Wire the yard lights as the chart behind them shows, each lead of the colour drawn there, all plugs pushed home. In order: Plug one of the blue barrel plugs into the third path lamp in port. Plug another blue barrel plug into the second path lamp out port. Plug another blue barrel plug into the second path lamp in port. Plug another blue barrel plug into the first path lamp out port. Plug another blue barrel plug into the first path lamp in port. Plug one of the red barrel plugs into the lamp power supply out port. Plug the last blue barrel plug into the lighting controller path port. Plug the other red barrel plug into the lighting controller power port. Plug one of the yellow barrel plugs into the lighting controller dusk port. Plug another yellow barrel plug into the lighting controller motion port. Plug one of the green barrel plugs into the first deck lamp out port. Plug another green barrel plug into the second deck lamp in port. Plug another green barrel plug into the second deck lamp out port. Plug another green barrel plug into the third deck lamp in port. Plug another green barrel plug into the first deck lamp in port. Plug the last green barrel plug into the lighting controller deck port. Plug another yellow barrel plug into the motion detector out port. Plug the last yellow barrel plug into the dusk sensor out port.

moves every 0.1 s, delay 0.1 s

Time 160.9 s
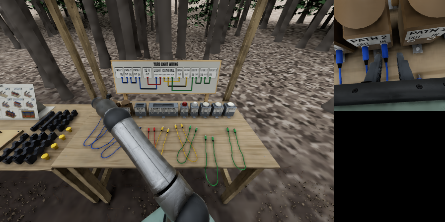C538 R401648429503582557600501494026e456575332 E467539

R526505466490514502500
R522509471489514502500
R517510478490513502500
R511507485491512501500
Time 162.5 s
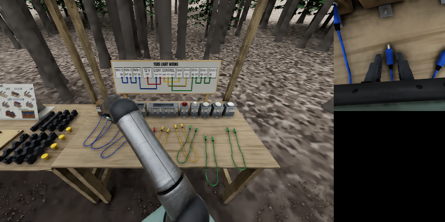C538 R415662414504593537599500489026e464565332 E467539

hold
hold
R500500500500500500474
hold
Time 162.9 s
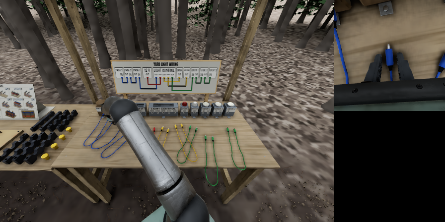C538 R415663414504593537599500489026e463566332 E467539

hold
hold
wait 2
R500493501500499500500
R500486503
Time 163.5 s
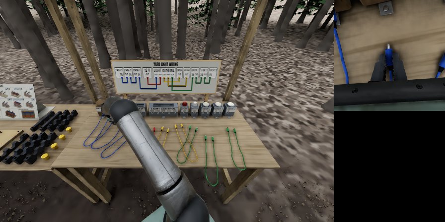C538 R415663414504593537599500489011e464566332 E467539

R498480511500497500500
R496480521500496500500
R495487528500495500500
R496496530500495500500
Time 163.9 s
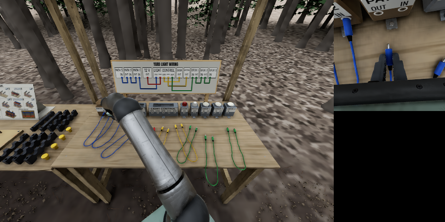C538 R413655421503593537600500494011e466566334 E467539

R497501523500496500500
R498501515500497501500
hold
R500501502501499500500
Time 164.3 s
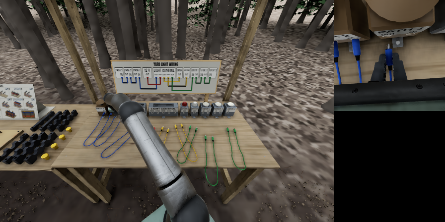C538 R412655430500593537600500500011e466574340 E467539

hold
R500500500500500500500
hold
R500500500
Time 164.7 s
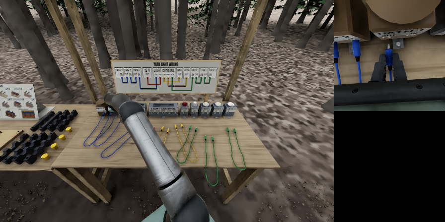C538 R412655430500593537600500500011e466574340 E467539

R499500502
R499500505
R500500508
R501500509
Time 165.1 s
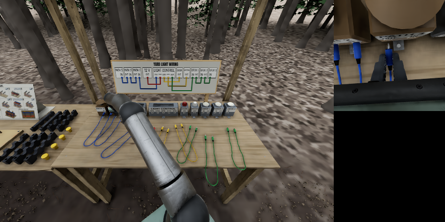C538 R412655431500593537600500500011e466575341 E467539

R501499510
R502499511501500500500
R503499513503501500500
R504498515504501500500
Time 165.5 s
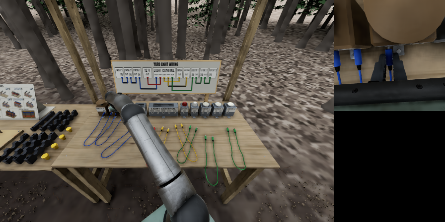C538 R412655434500593537600500500011e466579344 E467539

R504498514
hold
R502499506502500500500
R501499502501500500500
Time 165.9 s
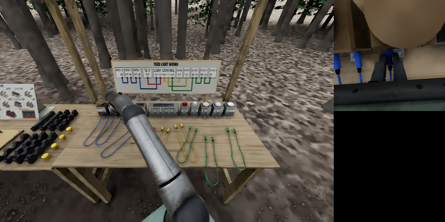C538 R412655436500593537600500500011e466581344 E467539

R500500500
R500500500
R501500500500500500500
hold
hold
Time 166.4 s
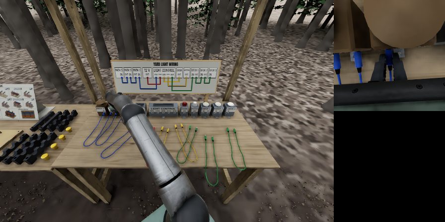C538 R412655435499593537600501500011e466579343 E467539

R500500500500500499515
hold
hold
hold
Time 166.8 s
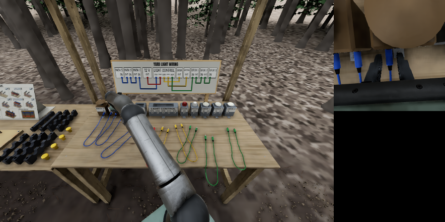C538 R412655435500593537600500500026e466580344 E467539

R500497498
R501492496
R506486491500501500500
R515484482499504501500
R525486475498508501500
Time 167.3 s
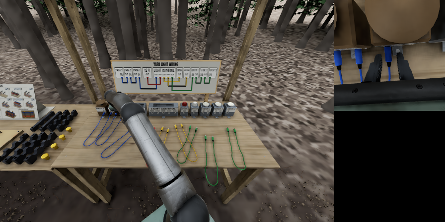C538 R413652433500593537600500500026e467575342 E467539

R533492471498511500500
R536498469497513500500
R536501468497515501500
R536504470496516501500
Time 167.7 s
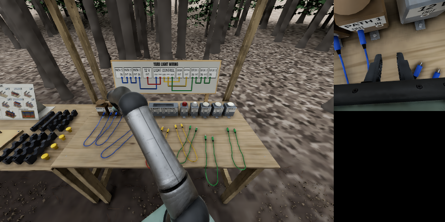C538 R426648421505594534599501484026e473558333 E467539

R536507470496517501500e513480486
R533508472496517501500e511483488
R528506476497515500500e507488490
R521505482497514500500
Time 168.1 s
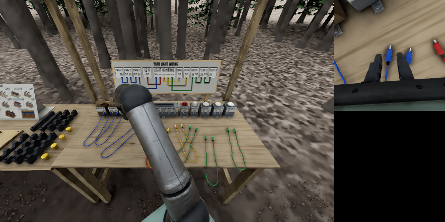C538 R442650408510596528592502460026e478549326 E467539

R514504488497512501500
R507502493498509500500
hold
R500501500
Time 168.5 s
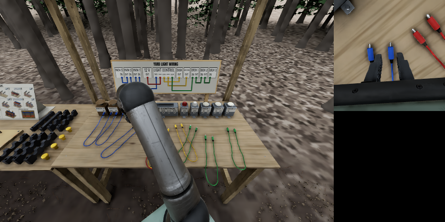C538 R449652402515596522583500444026e479546324 E467539

hold
R500500500
R500503500
R500510500
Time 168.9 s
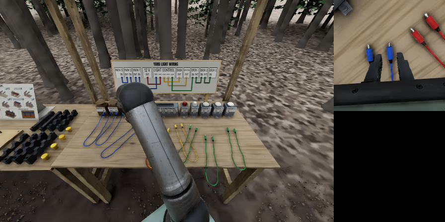C538 R449652402515596522583500444026e479546324 E467539

R500518500
R501522500
R501521501500499501500
R500515501
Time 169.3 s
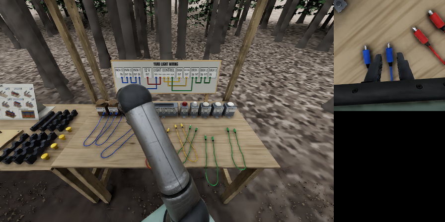C538 R449659402515596522583500444026e477549326 E467539

R500508500500500500500
hold
hold
R500500500500500500474
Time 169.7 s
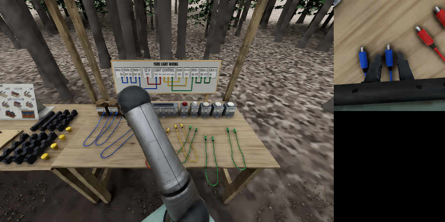C538 R449663402515597522583500444026e476551327 E467539

R500500500
hold
hold
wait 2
R500493500
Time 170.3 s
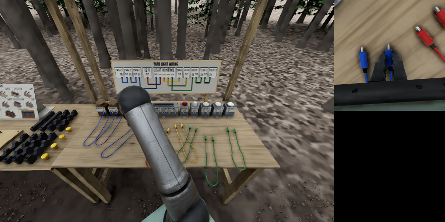C538 R449663402515597522583500444011e476551328 E467539

R498486502500498500500
R490481510500493500500
R481481520500488500500
R474487528500485500500
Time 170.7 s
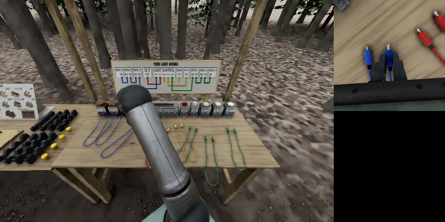C538 R447658404513597522586500448011e477550327 E467539

R469495533500483500500
R466499535500482500500
R467499534500481500500
R471500530501482501500
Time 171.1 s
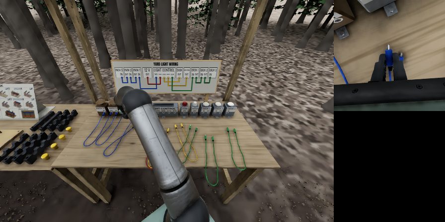C538 R434655417508597524596499471011e475559335 E467539

R477501526501484501500
R484501518501487500500
R490502511500490500500
R495501505
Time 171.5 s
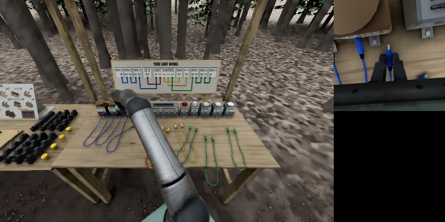C538 R424655428502597526600500495011e473571343 E467539

hold
R500500500
hold
R500500500500499500500
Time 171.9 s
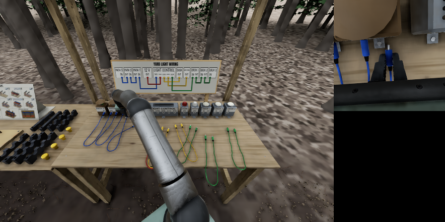C538 R422655430500597526600500500011e473573344 E467539

R500500500
R500500502501500500500
R500500504
R500500506
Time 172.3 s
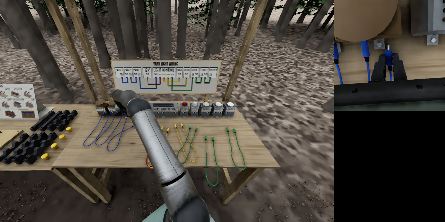C538 R422655430500596526600500500011e473573344 E467539

R501500509
R501500510501500500500
R501499510
R502498511502501500500
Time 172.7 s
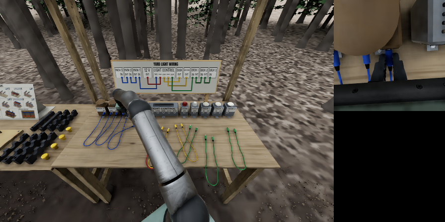C538 R422655434500596527600500500011e473576346 E467539

R503498514503501500500
R504498514504500500500
R504497511
R503498508503501500500
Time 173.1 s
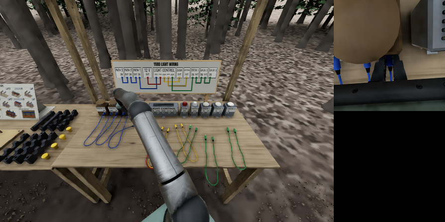C538 R423655436500596527600500500011e473579348 E467539

R501499504502500500500
R500499501501500500500
R500500500
R500500500
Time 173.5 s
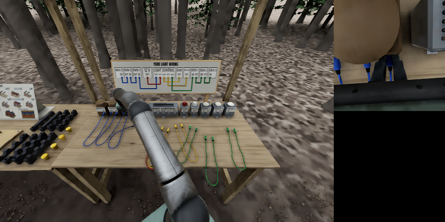C538 R422655435500596526600500500011e473578347 E467539

hold
hold
hold
R500500500500500500515
hold
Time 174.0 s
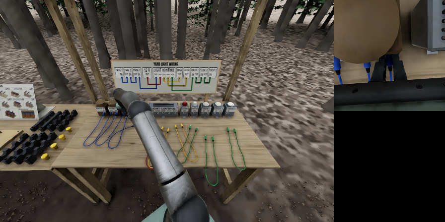C538 R422655435500596527600500500012e473578347 E467539

hold
hold
R501496498
R502489495
R509484489
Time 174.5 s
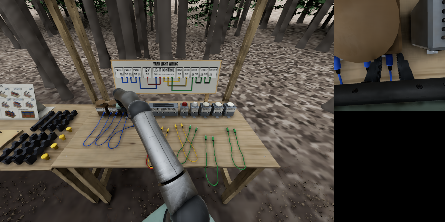C538 R423655435500596527600500500026e473577346 E467539

R521484479500499500500
R533487472
R539493469499498500500e529455480
R542499468e530461480
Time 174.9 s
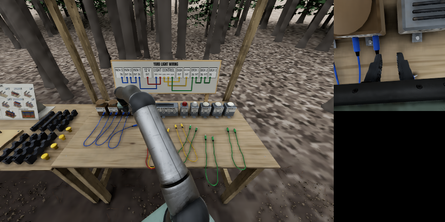C538 R431648427499596527600500501026e479561340 E467539

R542501467499498499500
R541504467499497499500
R541507468499497500500
R540508471499498500500
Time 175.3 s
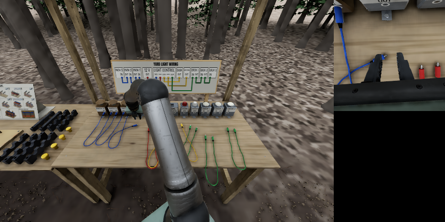C538 R449648412499596527600500505026e491546331 E467539

R534507474499498500500
R526506479499498500500
R518504486
R510502492500499499500
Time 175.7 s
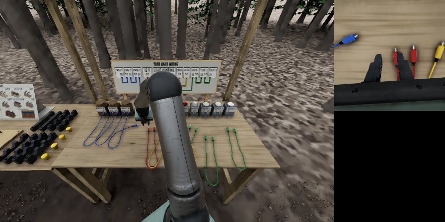C538 R464652401497596526600501508026e499538324 E467539

hold
hold
hold
hold
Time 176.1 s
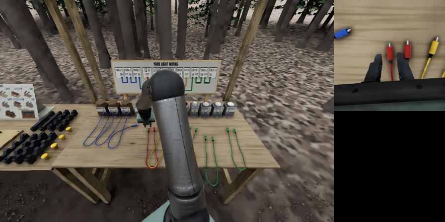C538 R467652399498596526600500509026e500537322 E467539

R500507500
R500515500
R500521501500501500500
R501523501
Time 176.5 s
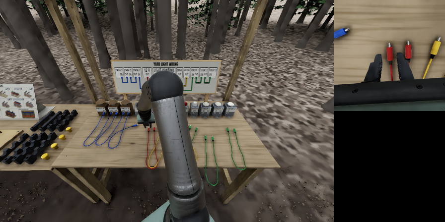C538 R467655399498597526600500509026e499538324 E467539

R500519500
R500511500
R500505500
hold
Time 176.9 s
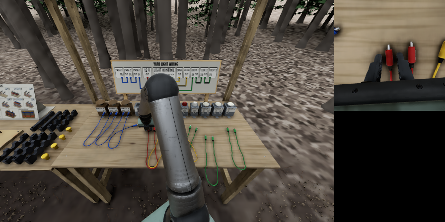C538 R467663399498597526600500508026e497542328 E467539

hold
R500499500500500500474
hold
R500500500
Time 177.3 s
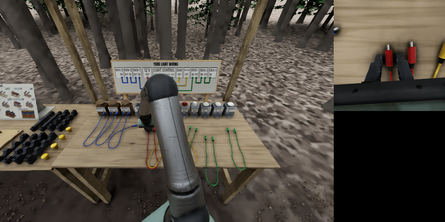C538 R467663399498596526600500508012e497542328 E467539

hold
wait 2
R500493500
R498486502
R492481511500501500500
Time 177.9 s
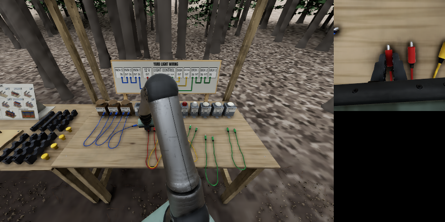C538 R467662399498597526600500508011e497541327 E467539

R485481522500502500500
R478488531500502500500
R474495536500502500500
R472499538500503500500e488525525
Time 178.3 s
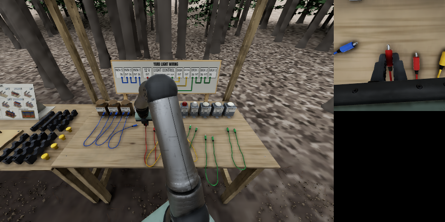C538 R461655408499597526600500506011e495543329 E467539

R474499538e488527524
R478500534501502501500
R482501528501502500500
R488501519501502500500
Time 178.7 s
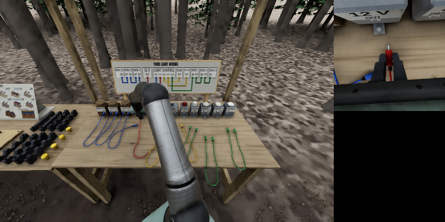C538 R450655424499597526600500503011e490555340 E467539

R492501512
R497500506500501500500
hold
R500500500
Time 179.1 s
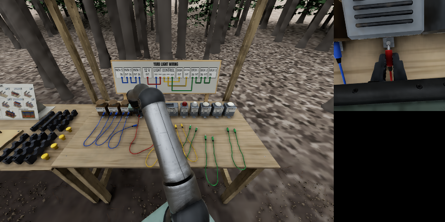C538 R446655430500597526600500500011e486561343 E467539

hold
hold
R500500503501500500500
R500500506502500500500
R500500508
